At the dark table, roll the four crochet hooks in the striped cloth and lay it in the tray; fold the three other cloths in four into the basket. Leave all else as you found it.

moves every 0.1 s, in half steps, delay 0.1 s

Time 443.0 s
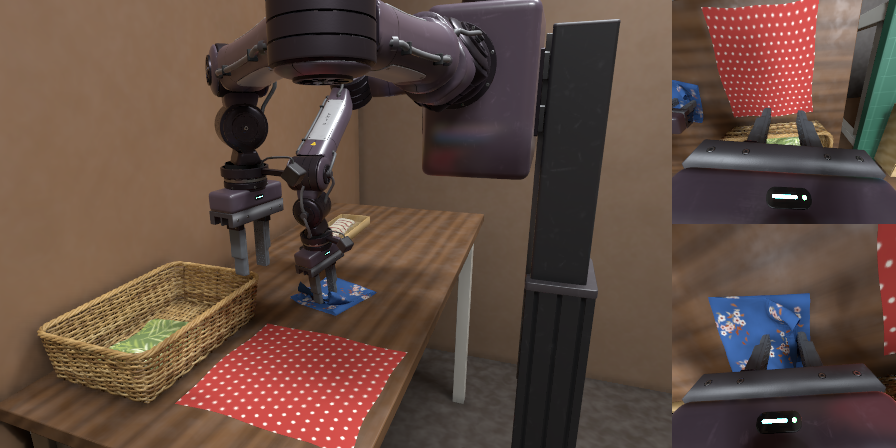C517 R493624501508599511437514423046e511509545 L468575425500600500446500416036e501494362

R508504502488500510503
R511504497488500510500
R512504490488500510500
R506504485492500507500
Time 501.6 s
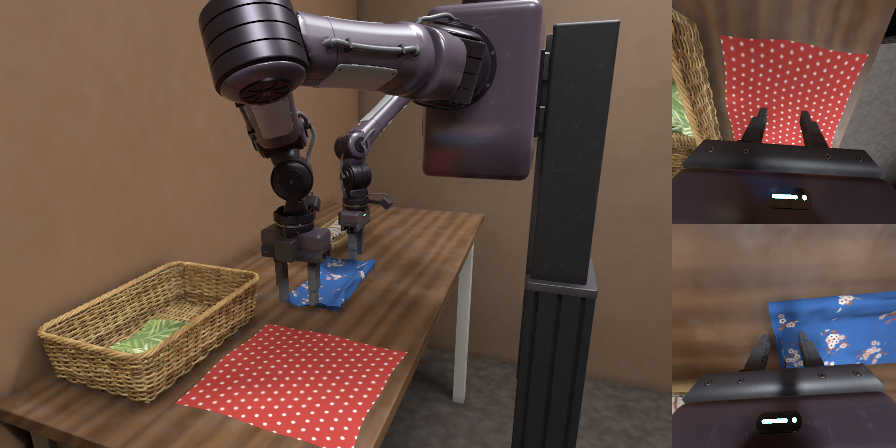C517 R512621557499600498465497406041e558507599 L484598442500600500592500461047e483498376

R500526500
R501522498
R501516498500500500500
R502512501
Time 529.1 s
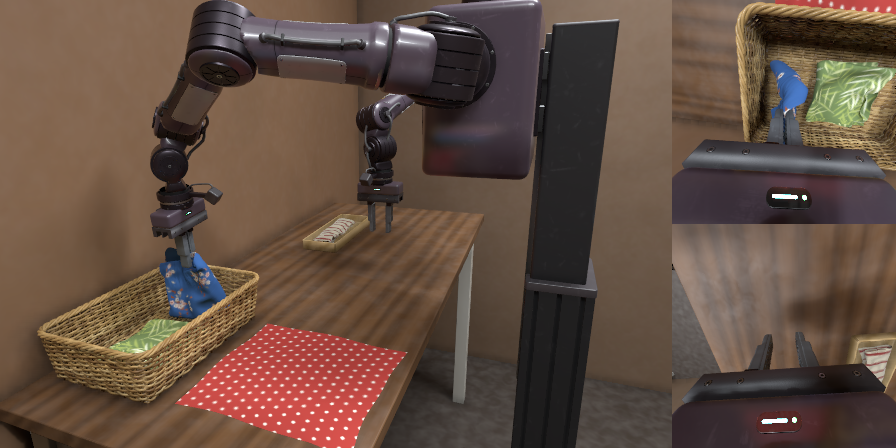C517 R529603556500600500408500539032e575502603 L423596482504599509462510408002e465493425

L489526469505500498500e498528474
L489526469507500499500
L490528468506500497500
L489526469506500497500
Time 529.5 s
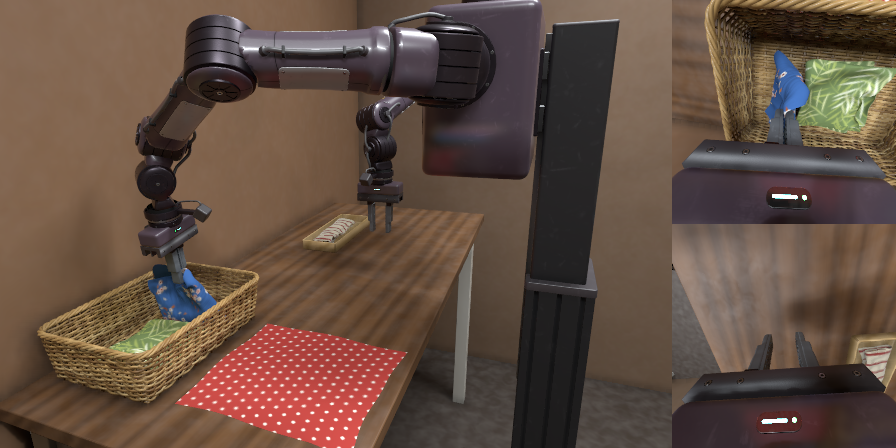C517 R529603556500600500408500539032e575502603 L420602475506599514462515409002e465498419

L490526472507500499500
L491528470505500498500
L491528473505500498500
L492526476505500498500
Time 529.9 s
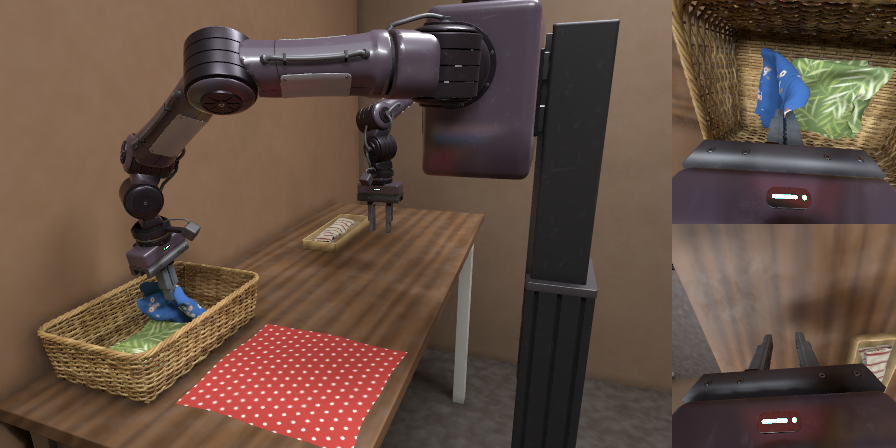C517 R529603556500600500408500539032e575502603 L418608469508598518462520410002e465502416

L492526476508500497500
L491524478
L495518484503500499500
L498512490503500499500
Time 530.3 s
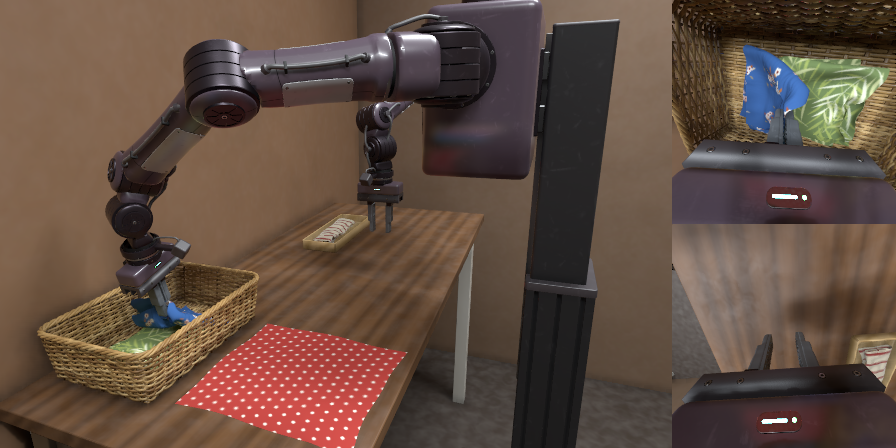C517 R529603556500600500408500539032e575502603 L416613464509597523463525411002e466506414

hold
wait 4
L502500501
hold
hold
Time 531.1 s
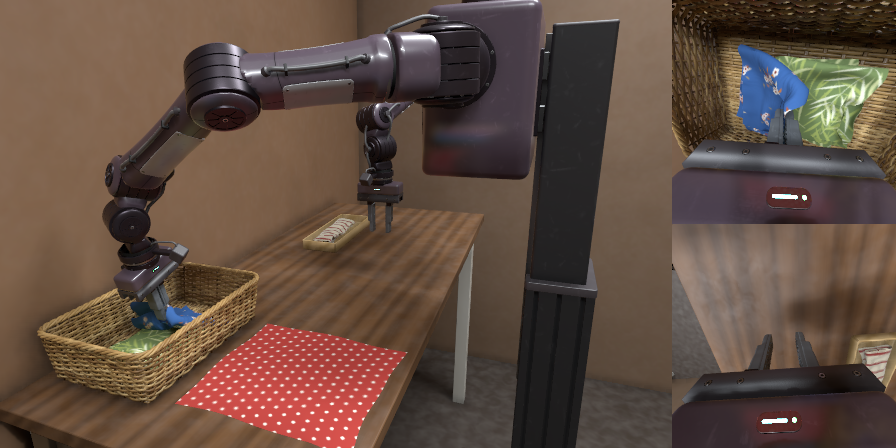C517 R529603556500600500408500539032e575502603 L415614464510597524463526411002e466507414

hold
L501506498
L502512496
L501518494503500499500
L499520493503500499510
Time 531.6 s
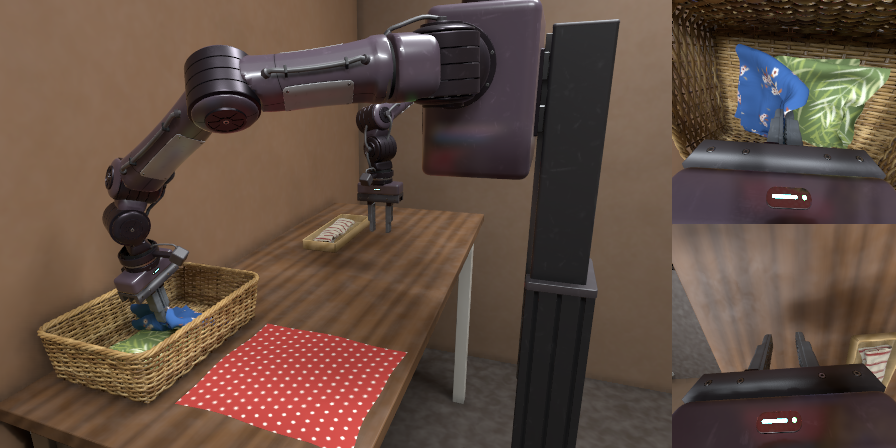C517 R529603556500600500408500539032e575502603 L415616463510597524463526411002e466508415

L499516493496500503507
L500508496491500504518
L500502496487500504500
L500502496483500507522
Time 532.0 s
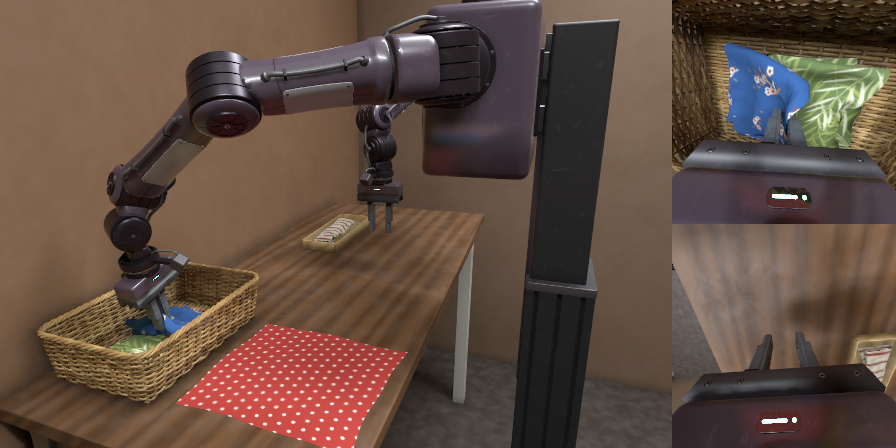C517 R529603556500600500408500539032e575502603 L415619462508598520462522410009e466510416

L498500495482500509500e499504515
L498502490483500507519
L497502485487500504500
L493500483491500504500
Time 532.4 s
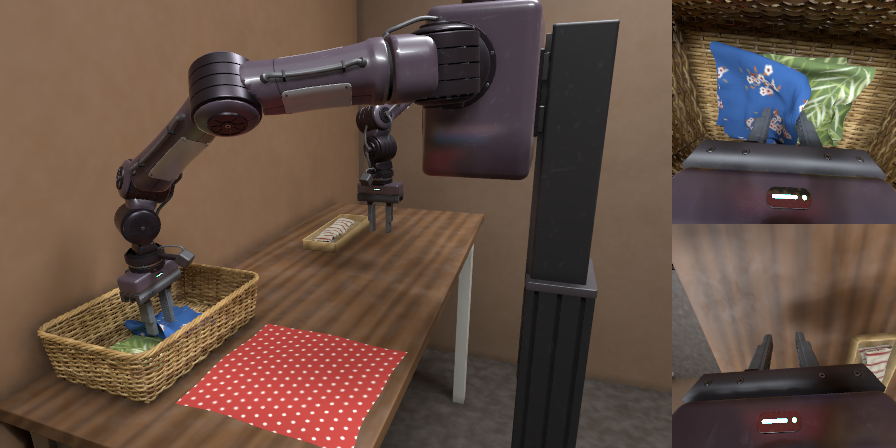C517 R529603556500600500408500539032e575502603 L414619460503600507462508408036e465510419

L490500479493500505500
L491502475494500503500
L489502474495500502500
L490500477
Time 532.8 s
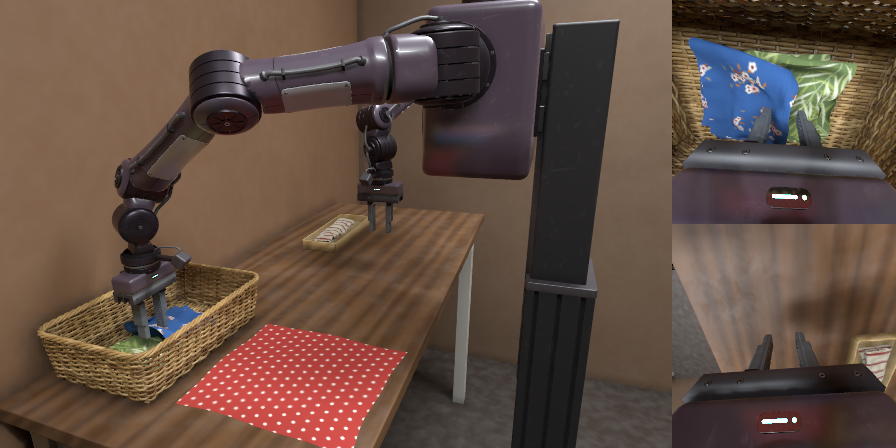C517 R529603556500600500408500539032e575502603 L412619456501600502461502408036e465509420

L492492480497500501500
L493484483e503500490
L501470489e501494480
L507456495e500478478
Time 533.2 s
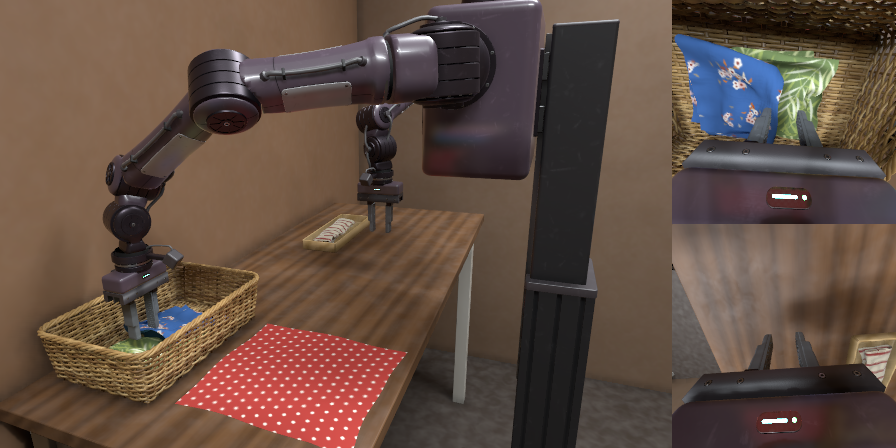C517 R529603556500600500408500539032e575502603 L410616452500600500462500408036e465509419

L511442501e500464478
L518434505e503462472
L521430507
L520432506
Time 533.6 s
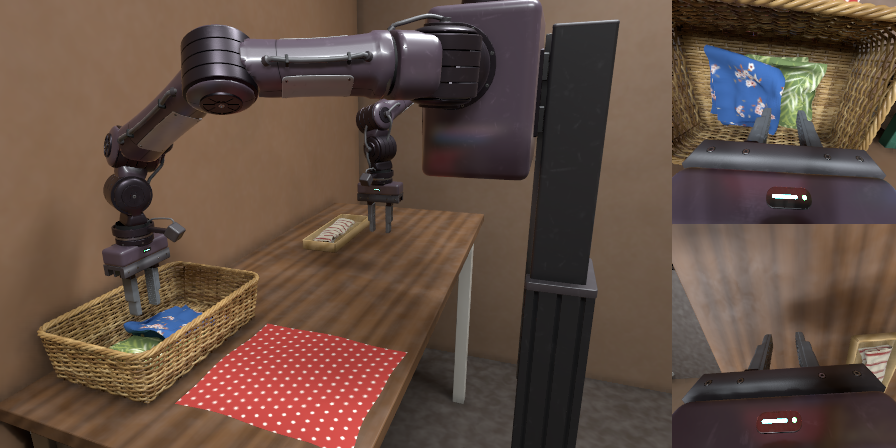C517 R529603556500600500408500539032e575502603 L412603452500600500461500408036e466502412

L515444506
L514462503
L509482500
hold
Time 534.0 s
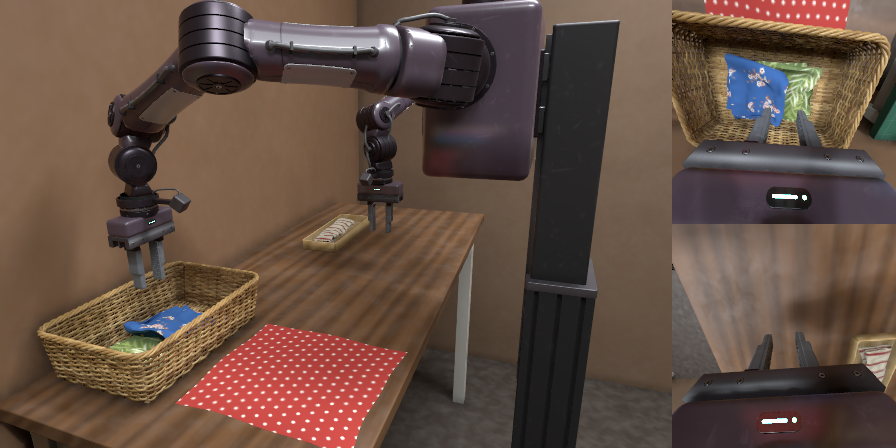C517 R529603556500600500408500539032e575502603 L415592453500600500461500408036e467496408

hold
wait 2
R499502493 L512500499500496500500
R497502485e477494497 L522498498500488500500
R493502474 L534496495499478502500
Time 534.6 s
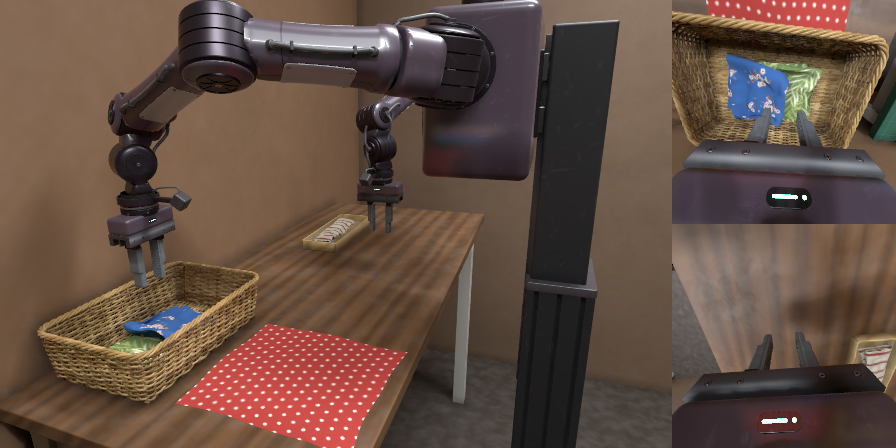C517 R528603555500600500408500539032e574502603 L416591453500600500463500407036e467495407

R491504466 L547496493499472502500
R490504459 L556496491500468500500
R488504458 L559496490501466498500
R486504457 L560496493500464500500
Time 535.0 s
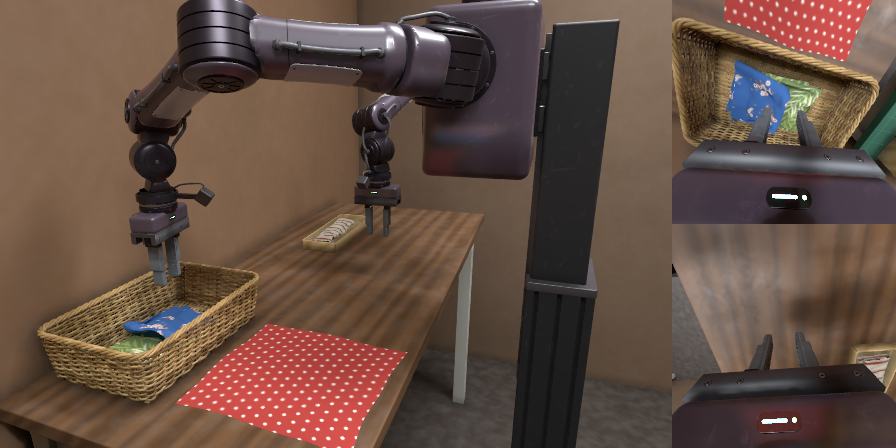C517 R526603548500600500408500539032e566502602 L425590452500600500482500402036e470495399

R486504457 L560496493500464500500
R488506458 L559498495500464500500
R488506458 L558504496500466500500
R487506455e448504475 L558506496501466498500
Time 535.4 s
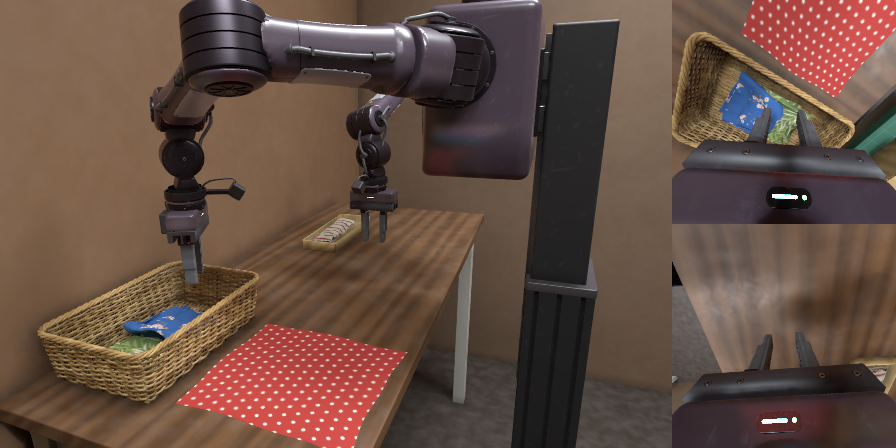C517 R523604539500600500408500539032e554504598 L438589451499600500510500400036e473497391

R487506455 L557508498501464498500e510502485
R487506455 L557508498500464500500
R489506456 L559508499500464500497
R489506456 L559510499500464500500
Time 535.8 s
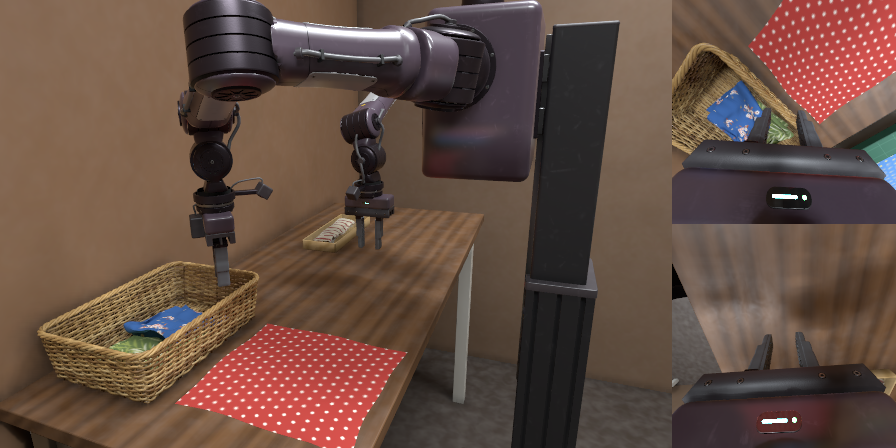C517 R520605529500600500408500539032e543506592 L451591450499600500536500407036e476498386

R487506455 L557510498500466500500
R486508452 L557514498501466498500
R487508451 L560522497499464497500
R487510448 L563532497498464499500
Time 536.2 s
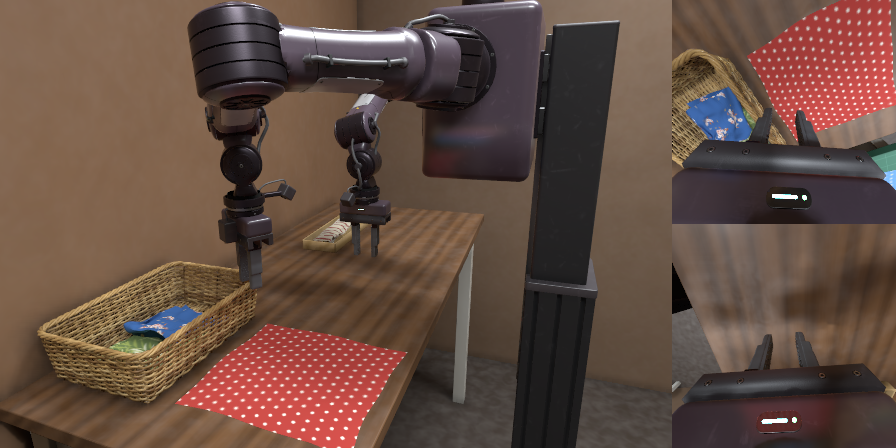C517 R516607517500600500408500539032e531509582 L465594450500600500562500422033e478501382

R486510445e459512449 L563540497500466500500
R487510443e460508447 L564544495500464500500
R487510442 L564544495500464500500
R488512444 L561542496500466500500
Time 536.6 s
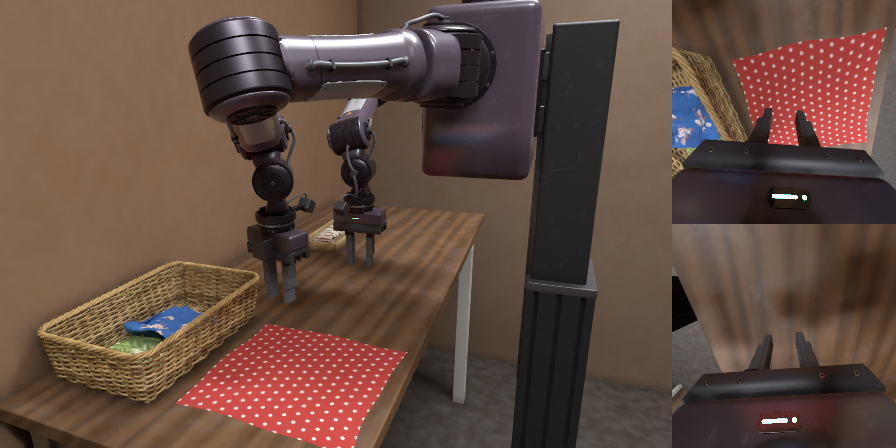C517 R513608507500600500408500539032e524511573 L477601449500600500579500439033e479504382

R487510451 L556538496502470501500
R493506462e479504458 L545530496500478500500
R497504476e484492469 L529520497500486500500
R498504490 L513510500500492500500
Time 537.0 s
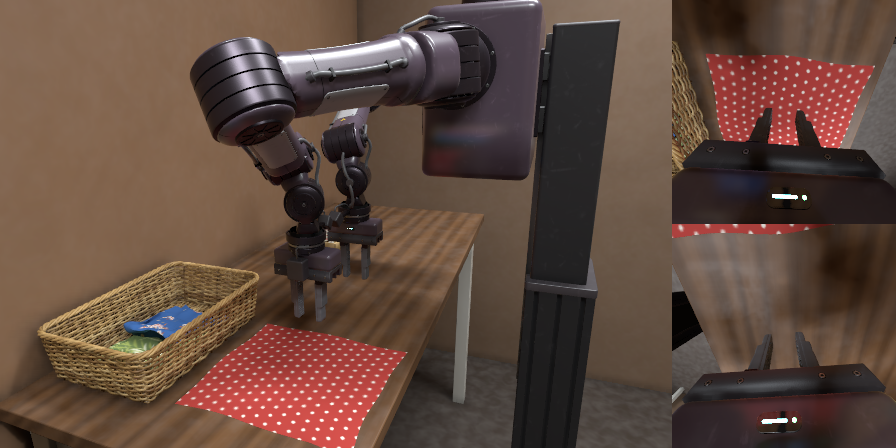C517 R510610496501600500408500539032e518514563 L489609448500600500591500458033e479509382

R501502498
hold
L502500501
hold
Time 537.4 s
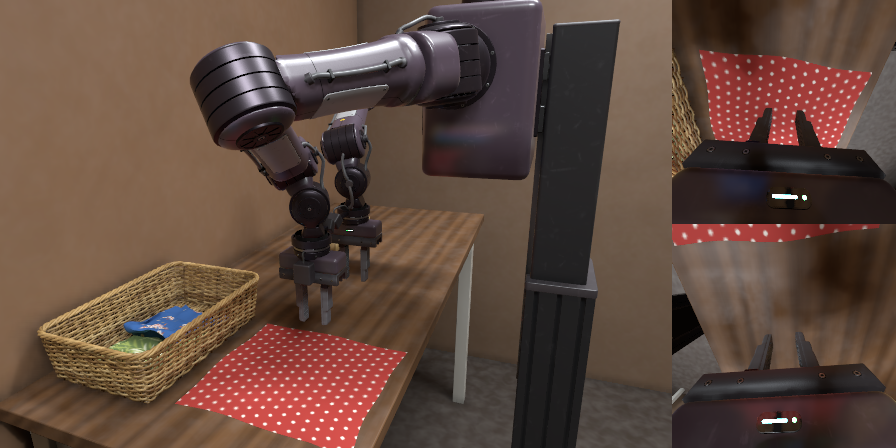C517 R510610494500600500408500539032e517513562 L490610448500600500592500462033e479510382

hold
R502502501
R503502504
hold
R502502501
hold
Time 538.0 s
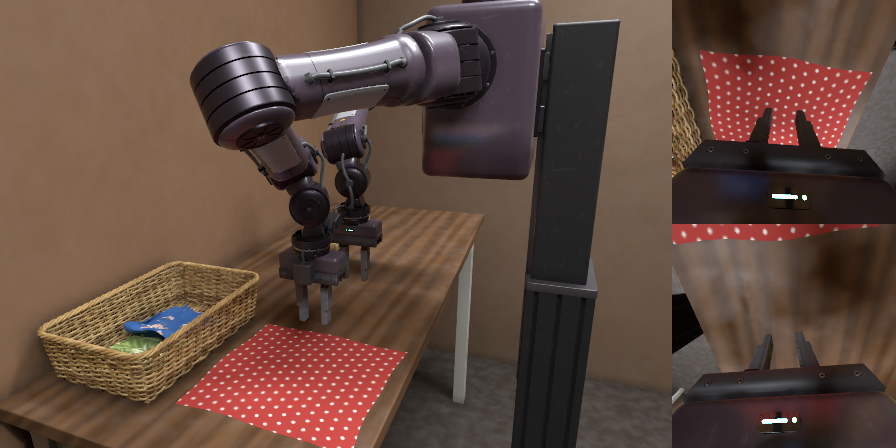C517 R510610495500600500408500539032e517513562 L490610448500600500592500462033e479510382

hold
B498503500
B492511501
R504500497502500501500 B484522501
R504500493 B477532501
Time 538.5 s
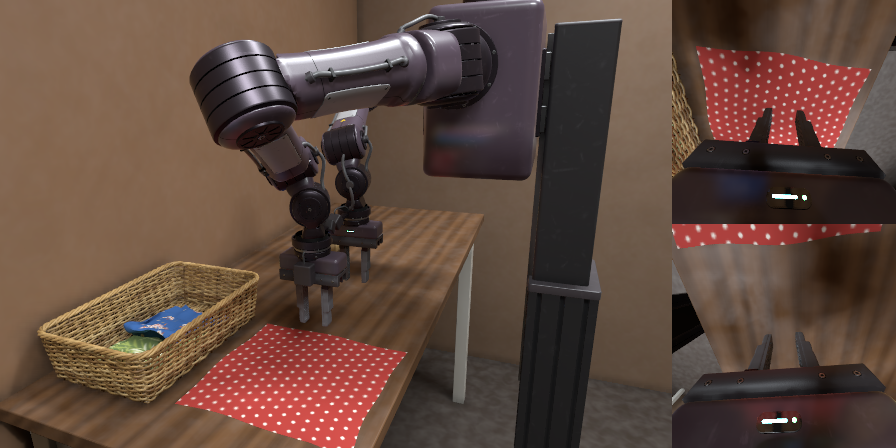C517 R510611492500600499408501539032e518513560 L491610445500600499592499462033e479510380

B471540502
B467546503
B465549502
B466548502
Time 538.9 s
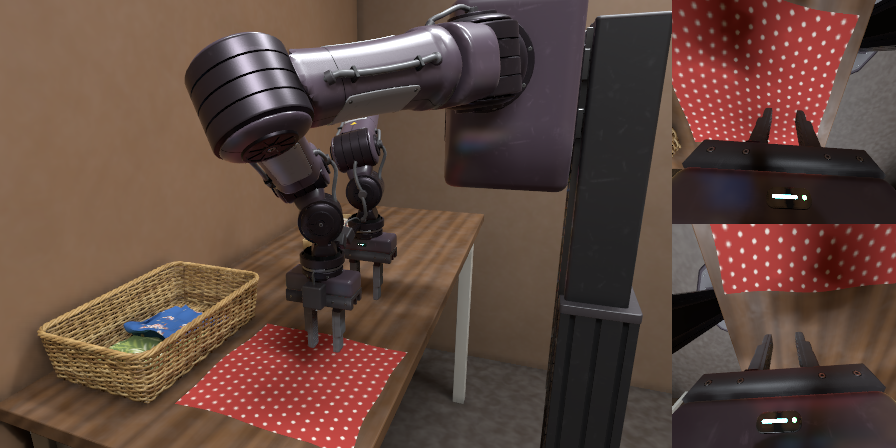C517 R515610468500600500408500538032e522513538 L496610421500600500593500462033e484510359

B468544502
B472538502
B478530501
B486520501
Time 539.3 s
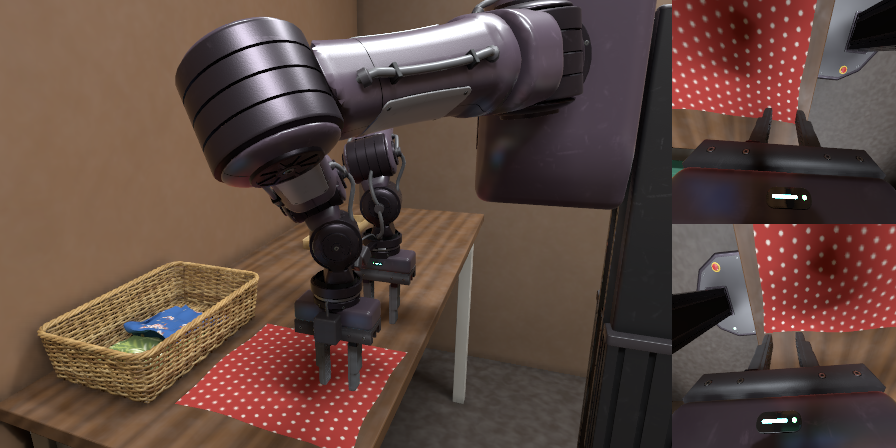C517 R521610445500600501407500538032e527513514 L502610397500600500593500463033e490510334

B494509501
hold
hold
hold
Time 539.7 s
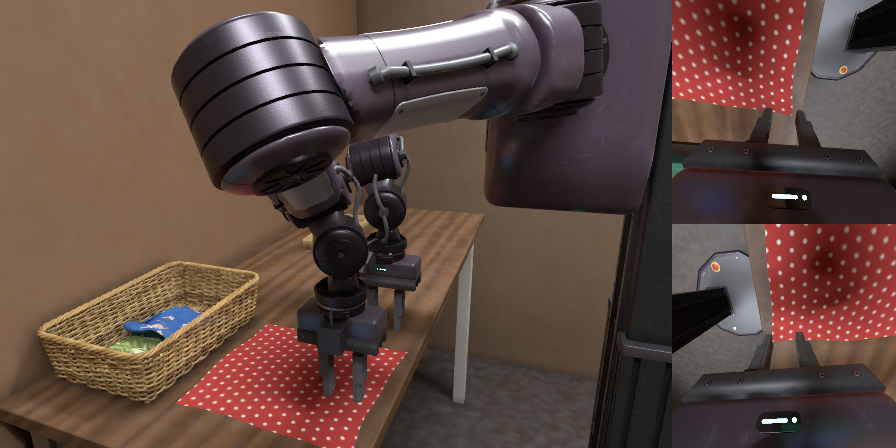C517 R521610441500600500407500538032e528513508 L502610394500600500593500463033e492510328

hold
hold
hold
hold
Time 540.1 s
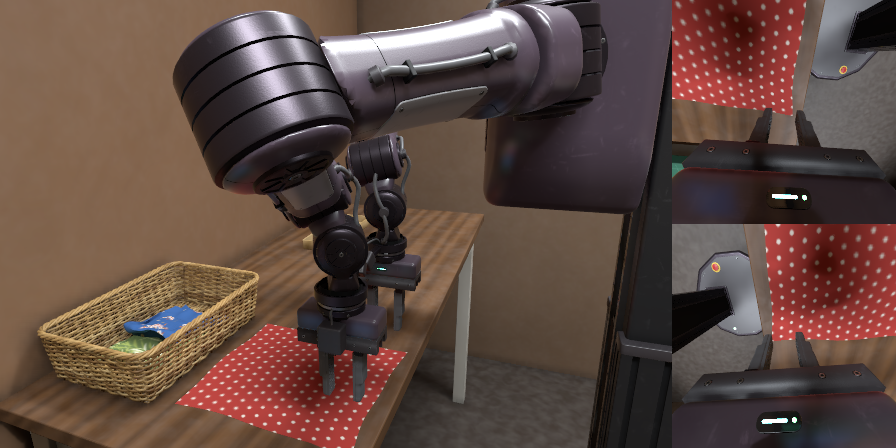C517 R521610441500600500407500538032e528513508 L502610393500600500593500463033e492510328

R504514502 L502514501
R504530500 L502530501
R505546498 L499546502500502500500
R506556501500502500500 L498556504
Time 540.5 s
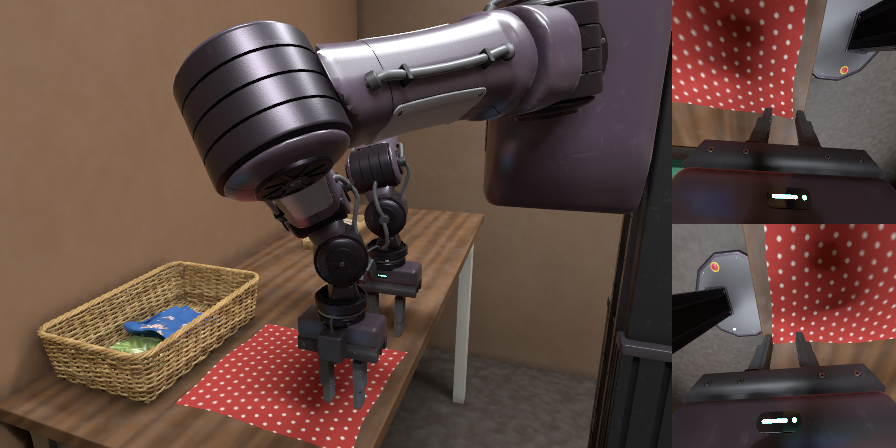C517 R522615441500600500407500538032e528515507 L502615394500600500593500463033e492511329

R507552499 L499554502
R504544500 L499544502
R503532499 L501530503502502501500
R504522500 L502522501
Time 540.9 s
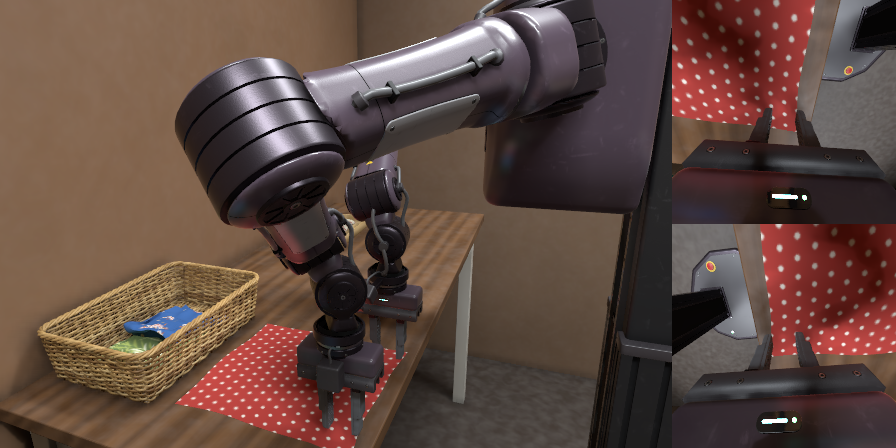C517 R523626441500600500408500538032e529522505 L502626394500600500592500461033e491517332

R502514501 L503514499
R502510501 L502510501
R502506501
hold
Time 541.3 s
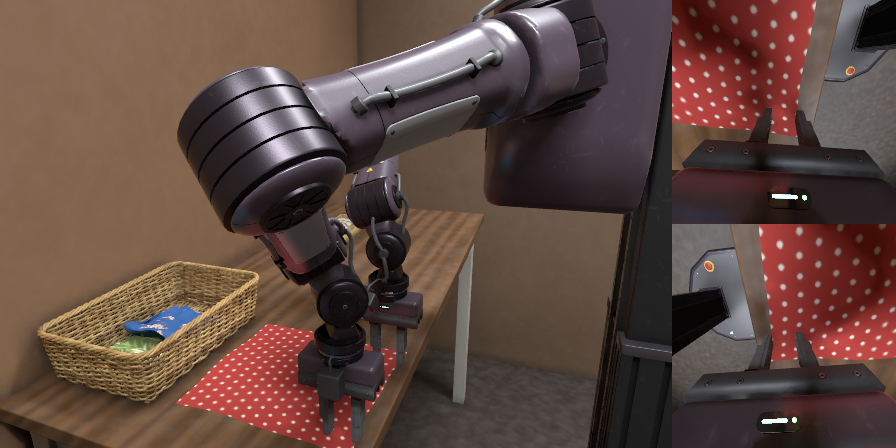C517 R523627441500600500408500538032e529523505 L502627394500600500592500461033e491517332

hold
R502506501500500500495 L500504500500500500495
R500506500
R499506502 L497504501
R496506503498500499504 L496506503
R495506504500500500504 L496504503
R495506504500500500504 L496504503500500500495
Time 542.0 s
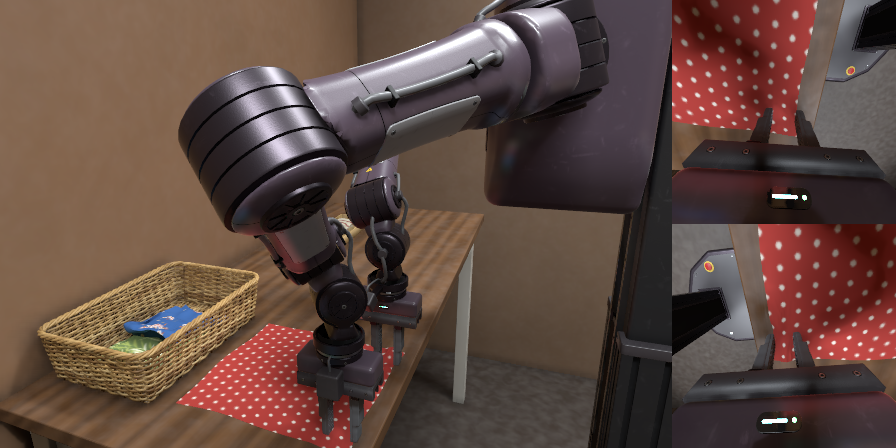C517 R522627441500600500408500538025e529523505 L501627394500600500592500461028e490517332

R495506504500500500504 L494506503
R495506504500502500504 L494504503500498500495
R495506504500502500504 L494504503
R495506504500500500504 L495506502499500502495
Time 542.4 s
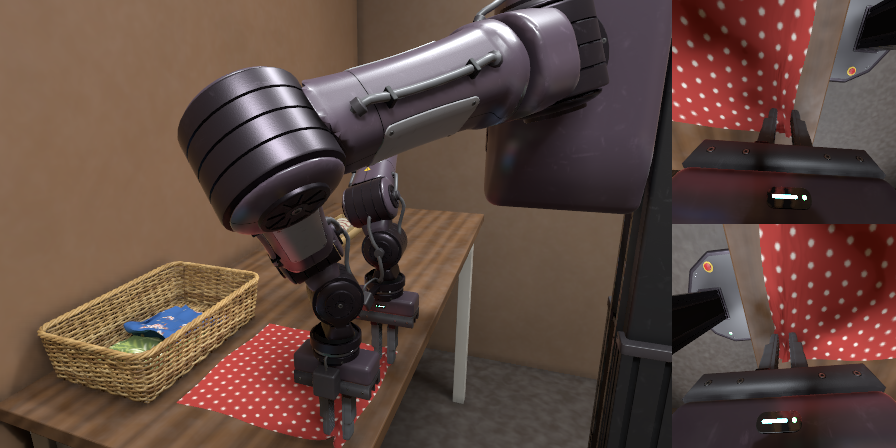C517 R521627441500600500408500538014e529523506 L500627395500600500592500461019e490518333

R495506504500500500504 L495506502
R495506504500500500504 L495504502500500500496
R495506504500500500504 L493506501
R495506504502500501504 L496506500500500500497
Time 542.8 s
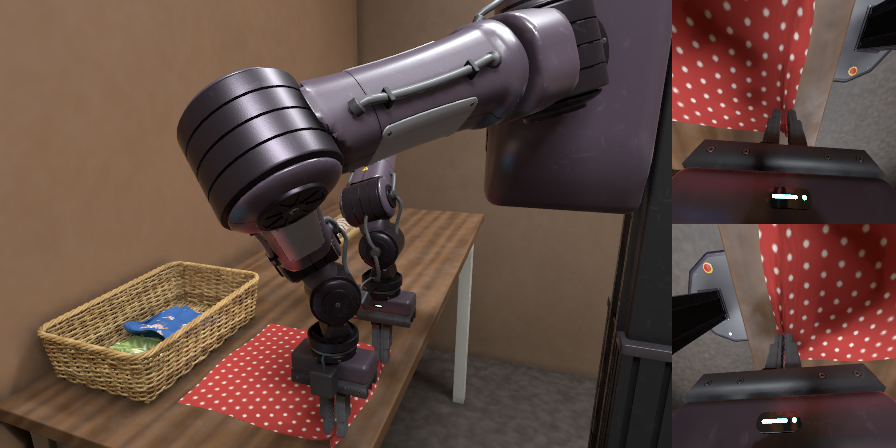C517 R520627442500600499408500538002e529523506 L499627396500600500592500461009e490518333

Re496494495 L496506500
L498506499499500502497e495498509
hold
hold
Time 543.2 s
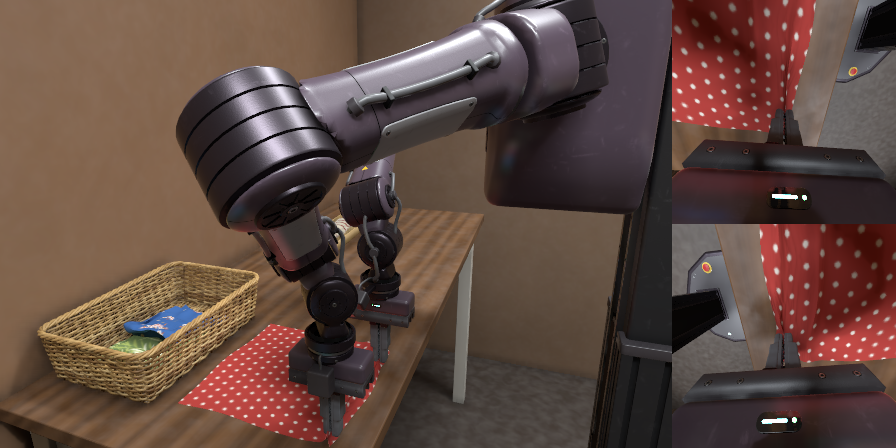C517 R519627442500600500408500538002e529522505 L498627396500600500592500461002e489517334

R501500503 L501500498
R501492503 L501492498
R503482504 L501480498498500499504
R504472502 L503470499
